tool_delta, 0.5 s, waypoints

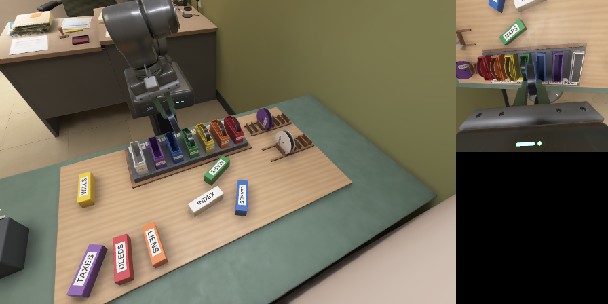R -153 370 472, 17 98 8, -88 19 -45, 17. Base. Camera 575, 3 75 66, 100 -4 0

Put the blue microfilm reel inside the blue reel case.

R501527523501500500497 B500500500
